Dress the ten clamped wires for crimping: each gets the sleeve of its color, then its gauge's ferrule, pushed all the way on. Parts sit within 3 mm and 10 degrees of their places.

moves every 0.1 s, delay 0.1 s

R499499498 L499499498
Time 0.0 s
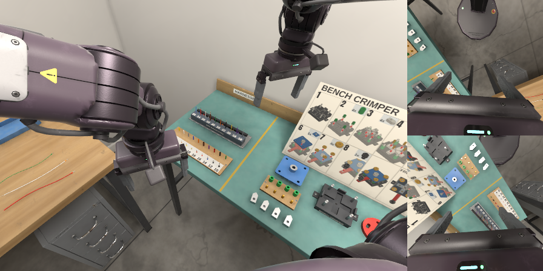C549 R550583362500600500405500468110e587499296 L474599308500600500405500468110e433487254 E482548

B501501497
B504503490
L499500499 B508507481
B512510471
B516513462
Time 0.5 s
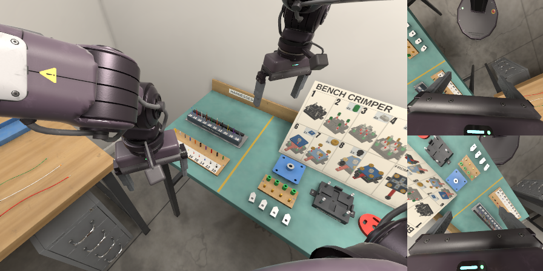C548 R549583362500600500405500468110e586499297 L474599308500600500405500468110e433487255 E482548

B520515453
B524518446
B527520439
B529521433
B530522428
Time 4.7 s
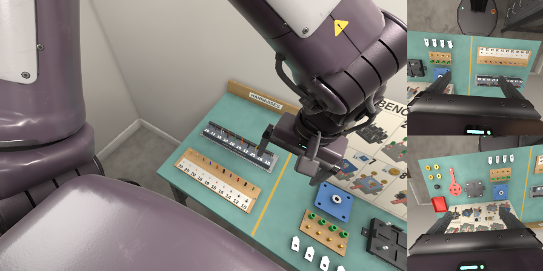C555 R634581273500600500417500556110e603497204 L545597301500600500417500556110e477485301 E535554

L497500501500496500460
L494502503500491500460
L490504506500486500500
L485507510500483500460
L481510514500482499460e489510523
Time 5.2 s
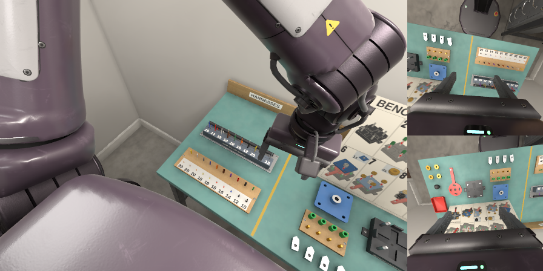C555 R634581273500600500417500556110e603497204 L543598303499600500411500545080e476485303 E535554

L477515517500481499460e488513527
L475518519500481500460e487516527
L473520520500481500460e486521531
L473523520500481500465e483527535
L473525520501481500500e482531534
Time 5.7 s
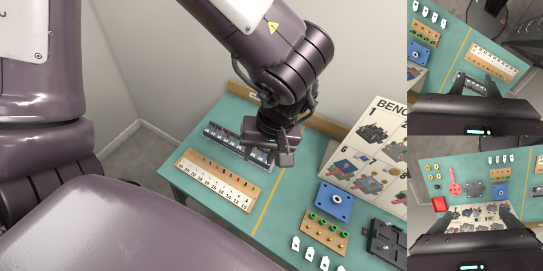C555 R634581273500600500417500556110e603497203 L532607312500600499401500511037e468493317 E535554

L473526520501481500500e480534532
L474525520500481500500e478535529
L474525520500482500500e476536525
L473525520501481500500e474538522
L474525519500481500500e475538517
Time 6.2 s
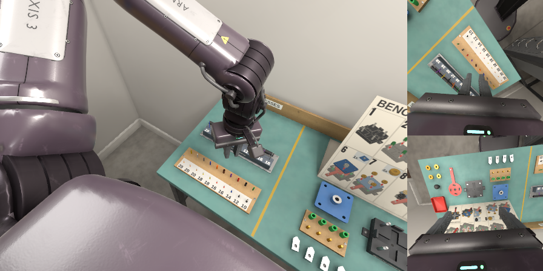C555 R634581273500600500417500556110e604497203 L516623324500600500404500471017e452515336 E535554

L477526517500481500500e476538514
L480526515501482500500e478539511
L485525511501483500500e484536508
L490525508500484500500e490533506
L494525504500489500500e495528505
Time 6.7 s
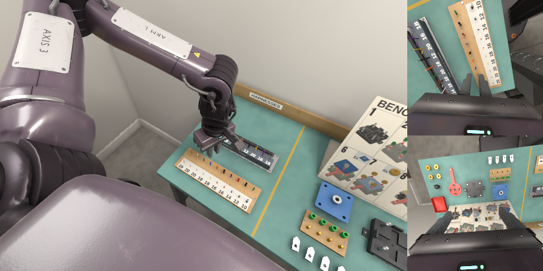C555 R634581273500600500417500556110e604497203 L506637332500600500420500440017e441535341 E535554

L496524501500494500500
L499521500
L500518499
L500515499
L500512499e504512501
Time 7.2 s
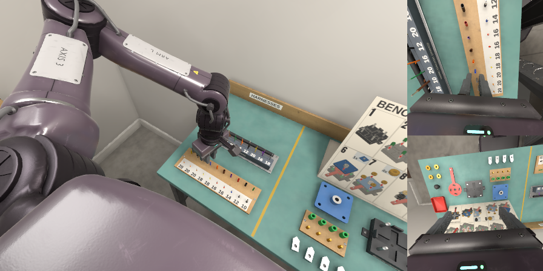C555 R634581273500600500417500556110e604498203 L505649333500600500425500434017e441542342 E535554

L499508499e501511501
L498506499e499509500
L500504500e501506501
L499503499
hold
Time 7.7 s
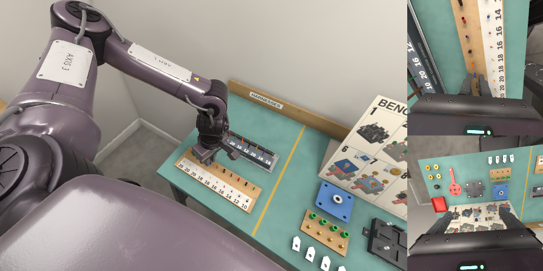C555 R634581273500600500417500556110e604497203 L505654333500600500425500434017e442547343 E535554

hold
L500499499
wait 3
L499499499
L499499498
hold
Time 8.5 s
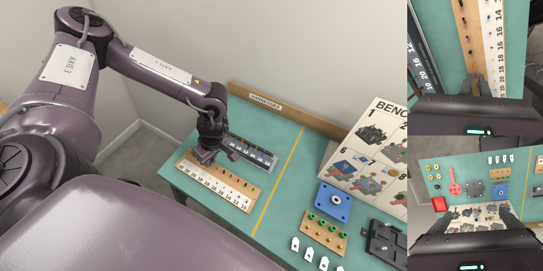C555 R634582273500600500417500556110e604498203 L505655333500600500425500434017e442548343 E535554

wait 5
L499499499500500500483
hold
hold
L499500500
hold
hold
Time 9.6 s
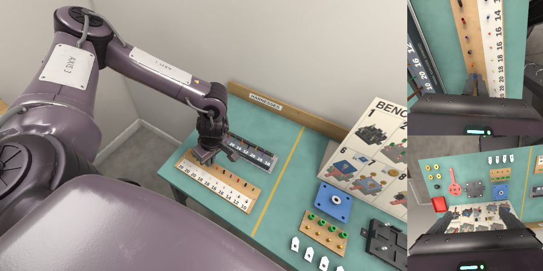C555 R634582273500600500417500556110e604498203 L505655333500600500425500434005e441548343 E535554

hold
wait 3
L499495499
L499489499
L499475500
L498462503
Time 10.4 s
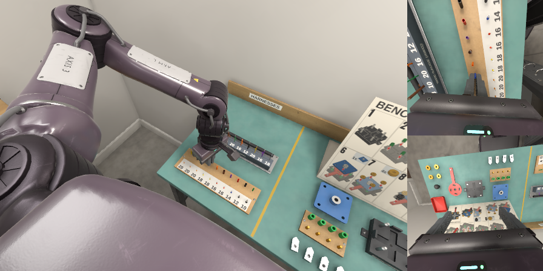C555 R634582273500600500417500556110e604498203 L505651333500600499425500434004e440546342 E535554

L498457514
L499460527
L500473540
L500486547
L499494550e507493501
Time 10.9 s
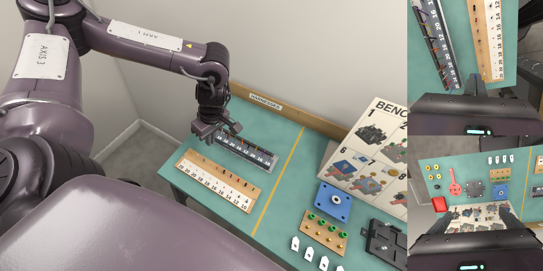C555 R634582273500600500417500556110e604498203 L504633347500600499425500434004e436539341 E535554

L499498549501500500500
L499499541
L499500530
L499502517
L499504506
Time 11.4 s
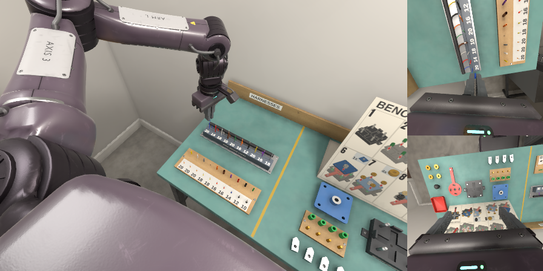C555 R634582272500600500417500556110e604498203 L504632369500600500425500434004e440538341 E535554

L499505501
L499505499
L499504498
L499503499
hold
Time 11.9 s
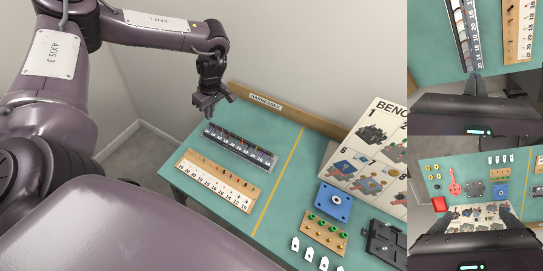C555 R634582272500600500417500556110e604498203 L504635370500600500425500434004e441539342 E535554

L500500499
hold
hold
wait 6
L499501499
L499503498
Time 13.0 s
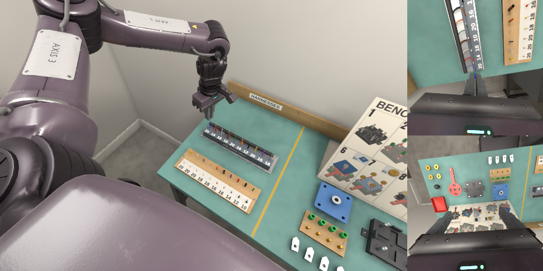C555 R634582272500600500417500556110e604498203 L504635370500600500425500434004e441539342 E535554

L499504498
L499505499
L499507500
L500508499
hold
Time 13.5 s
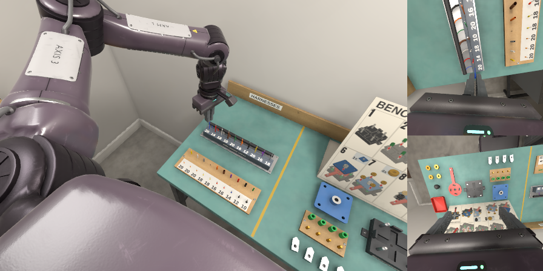C555 R634582272500600500417500556110e604498203 L504639370500600500425500434004e441540342 E535554

L499501499
L499499499
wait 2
L499503499
L499508499
L500512499
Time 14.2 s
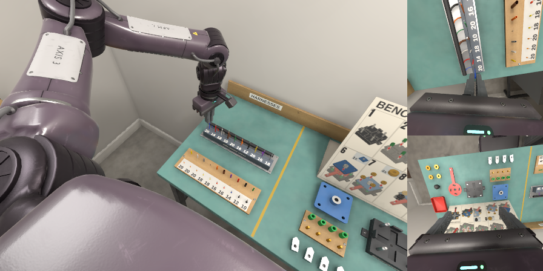C555 R634582272500600500417500556110e604498203 L504641370500600500425500434004e442541342 E535554

L500515499
L499513499
L499509499
L499506499
L499504499500500500513
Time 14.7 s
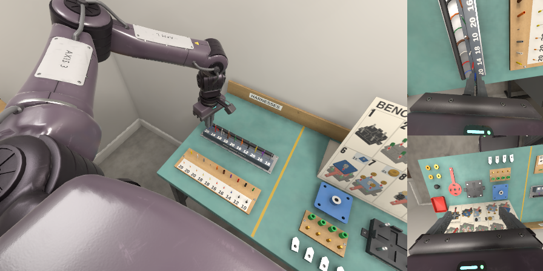C555 R634582272500600500417500556110e604498203 L504647369500600500425500434004e443544343 E535554

L499502499
hold
hold
hold
hold
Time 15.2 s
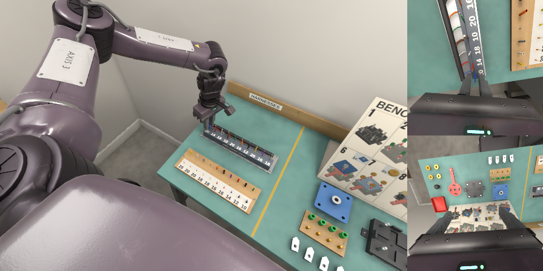C555 R634582272500600500417500556110e604498203 L504648369500600500425500434017e444544343 E535554

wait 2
L499492499
L499483499
L499473499
L501467497
L505475487
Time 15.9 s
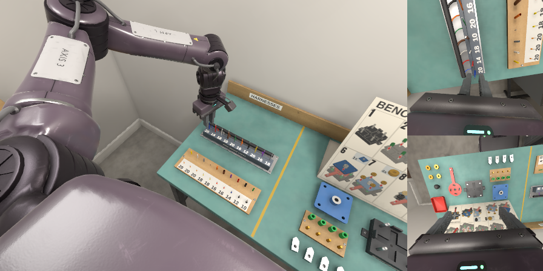C555 R634582272500600500417500556110e604498203 L504640369500600500425500434017e441540342 E535554

L510489474
L516497461
L521499453e515497502
L523500448
L523499447
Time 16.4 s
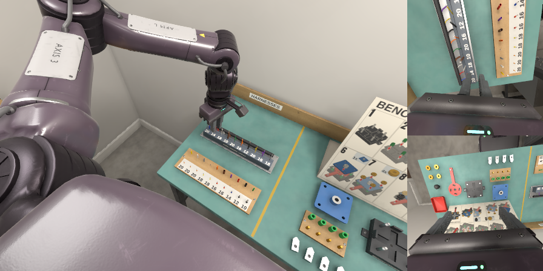C555 R634581273500600500417500556110e604498203 L512635351500600500425500434017e446538342 E535554

L522499448
L522501449
L521509451
L519519455
L513532469
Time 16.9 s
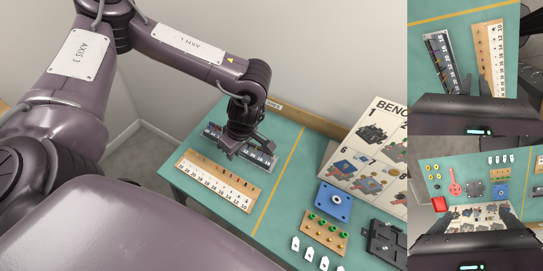C555 R634581273500600500417500556110e604498203 L525638324499600500425500434017e462542344 E535554

L506541483
L501534494
L498521499
L498510500
L499504500
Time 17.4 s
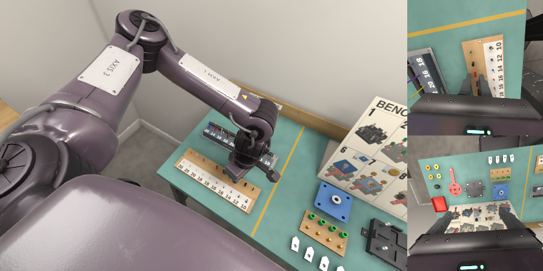C555 R634581273500600500417500556110e604498203 L528654317499600500425500434017e468550343 E535554

L499501500
hold
hold
hold
hold
hold
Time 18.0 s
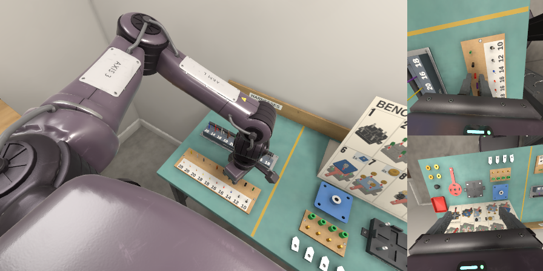C555 R634581273500600500417500556110e604498203 L528654318500600500425500434017e468551343 E535554

hold
hold
L498500500
hold
hold
hold
L499499499500500500489
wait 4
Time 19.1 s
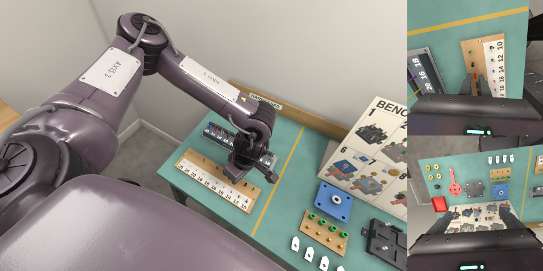C555 R634581273500600500417500556110e604498203 L528654318500600500425500434007e468551343 E535554

hold
hold
hold
L499495500
L498488500
L498473501e494484501
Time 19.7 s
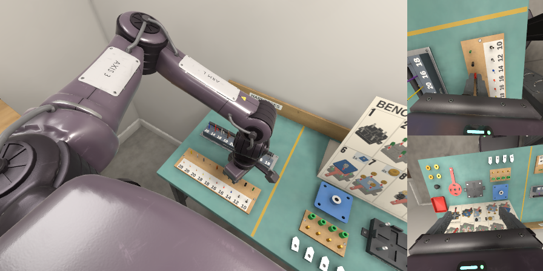C555 R634581273500600500417500556110e604498203 L528652318500600500425500434006e467549343 E535554

L497460505e490475501
L493456516e484472500
L488461528e476468499
L484474540e474476498
L481488547e473489499
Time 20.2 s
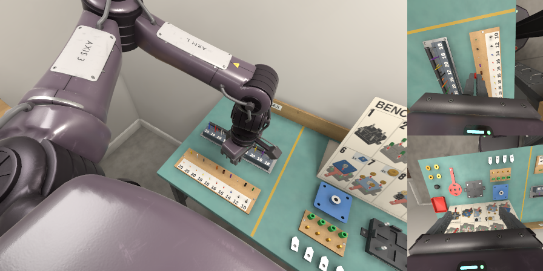C555 R634582273500600500417500556110e604498203 L524634327500600500425500434006e460538343 E535554

L480496550e477497499
L480499550e480500499
L481500550e486500499
L481500547
L484499541
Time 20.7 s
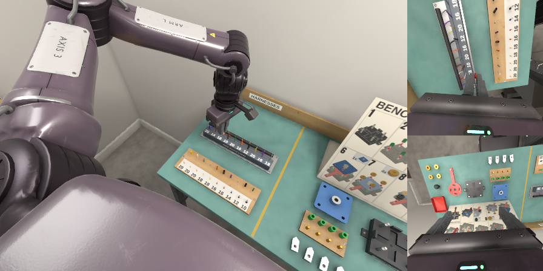C555 R634582273500600500417500556110e604498203 L514632354500600499425499434006e447535342 E535554

L487499532
L492501518
L497503506
L499505500
L499505499
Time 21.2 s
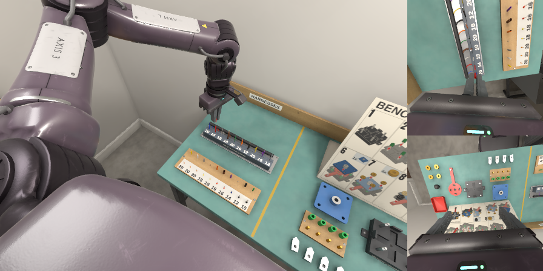C555 R634582272500600500417500556110e604498203 L510633366500600500425500434006e445536342 E535554

L499504499
L499503499
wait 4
L500499499
hold
hold
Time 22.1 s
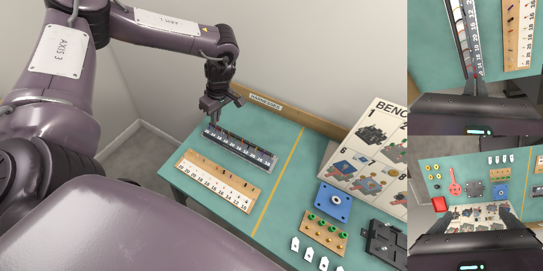C555 R634582272500600500417500556110e604498203 L510635366500600500425500434006e446536342 E535554

hold
L500501499
L500503499
L499505499
L499506499
L499507499
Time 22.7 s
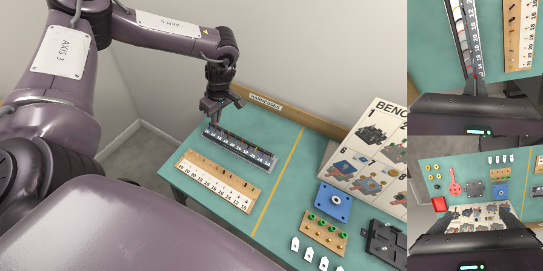C555 R634582272500600500417500556110e604498203 L510637366500600500425500434006e446537342 E535554

L499508499
hold
hold
hold
L499503499
L499508499
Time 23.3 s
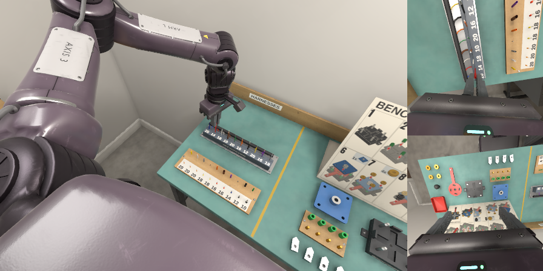C555 R634582272500600500417500556110e604498203 L510640366500600500425500434006e447539343 E535554

L499513499
L499515499
L499513499
L499509499
L499506499
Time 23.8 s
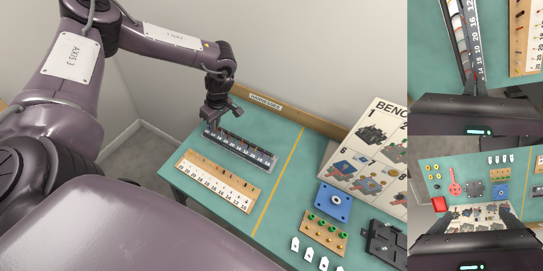C555 R634582272500600500417500556110e604498203 L510647366500600500425499434006e448542343 E535554

L500504499500500499512
hold
hold
hold
hold
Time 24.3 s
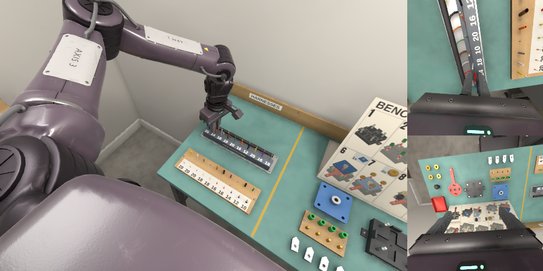C555 R634582272500600500417500556110e604498203 L510649366500600500425500434018e448543343 E535554

hold
L499493499
L499485499
L499473499
L497467497
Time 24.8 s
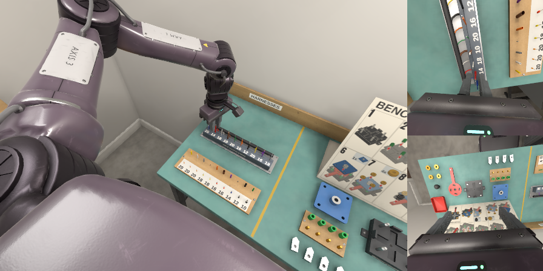C555 R634582272500600500417500556110e604498203 L510644366500600500425500434018e447541343 E535554

L492475489
L486487479e486492496
L478496468
L472501460
L471509458
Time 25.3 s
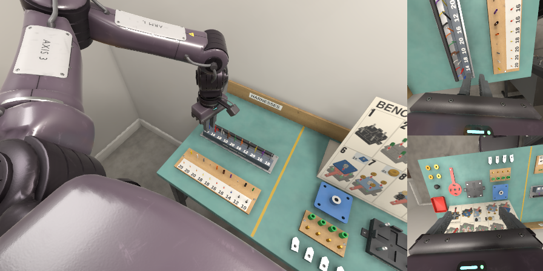C555 R634582272500600500417500556110e604498203 L501635353501600500425500434018e434537339 E535554

L473520461
L482534473
L491542486e502522503
L497533495e506517504
L499519498e506510503
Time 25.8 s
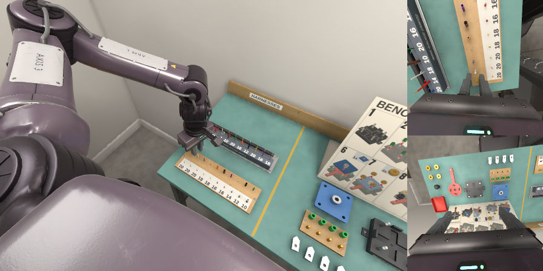C555 R634582273500600500417500556110e604498203 L493652341500600500425500434018e429545339 E535554

L500508499
L499504498
L499501499
hold
hold
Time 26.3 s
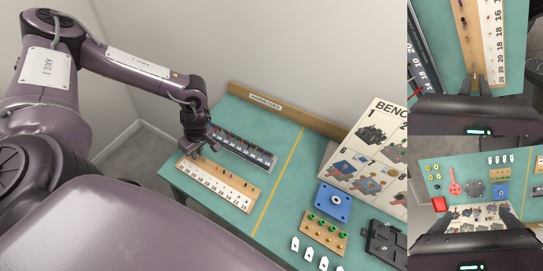C555 R634582273500600500417500556110e604498203 L493655341500600500425500434018e430547339 E535554

hold
hold
L499499499500500500483
hold
hold
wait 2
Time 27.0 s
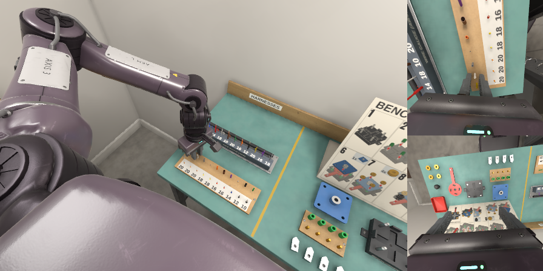C555 R634582273500600500417500556110e604498203 L493655341500600500425500434012e429547339 E535554

hold
hold
hold
L499494499
L500486499
L501471501
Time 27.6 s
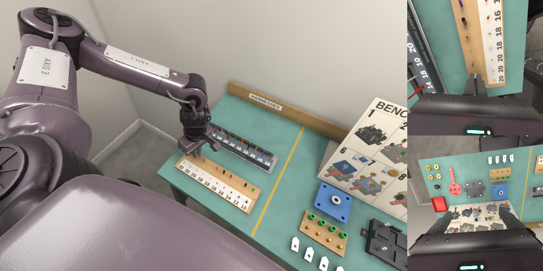C555 R634582273500600500417500556110e604498203 L493652341500600500425500434004e428546338 E535554

L504459504
L514456513
L525462523
L534476531500500501500
L539490535e544490511
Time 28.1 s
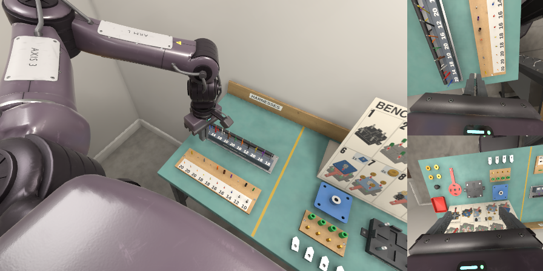C555 R634582273500600500417500556110e605498204 L503633351500600500425500434004e435539340 E535554

L535497531
L527499525
L515501514
L505503505
L500505500
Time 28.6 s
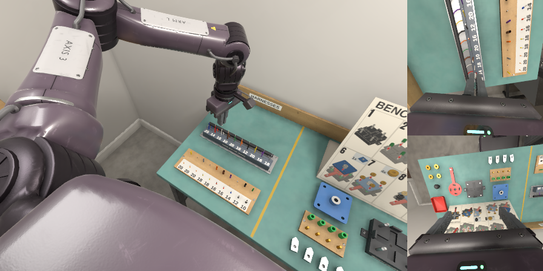C555 R633582272500600500417500556110e604498203 L515633362500600500425499434004e449538343 E535554

L498506499
L499505500
L499503500
L499501499
hold
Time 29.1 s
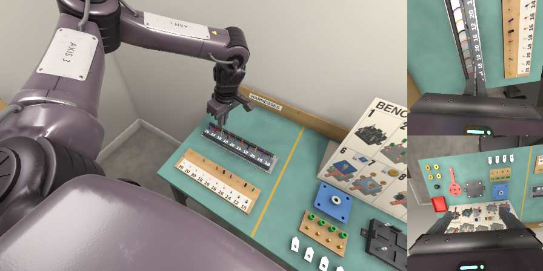C555 R634582272500600500417500556110e604498203 L515636362500600500425500434004e449539343 E535554

hold
L499501499
L499503499
L499504499
L500505500
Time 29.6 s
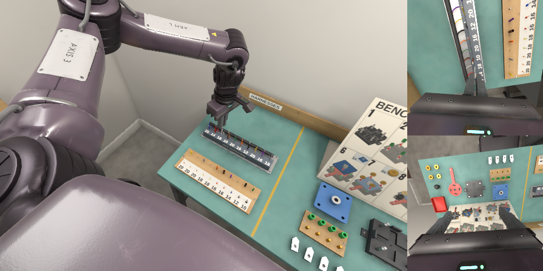C555 R634582272500600500417500556110e604498203 L515637362500600500425500434004e449539343 E535554

L500507500
L499508499
hold
hold
L499499499
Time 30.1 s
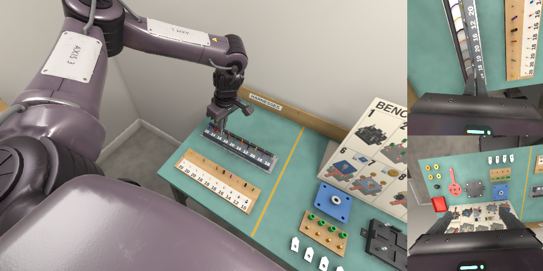C555 R634582272500600500417500556110e604498203 L515640362500600500425500434004e450541343 E535554

hold
L499500499
L499504499
L499508499
L500512499
L499514499
L499513499
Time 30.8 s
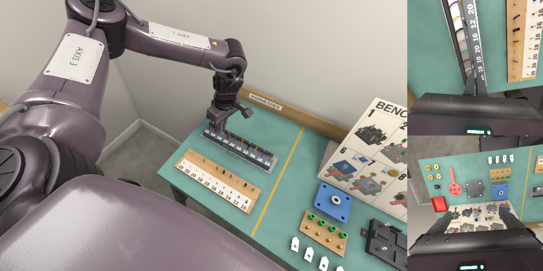C555 R634582272500600500417500556110e604498203 L516644362500600500425500434004e451543344 E535554

L499510499
L499507499
L499504500500500500513
hold
L499500499
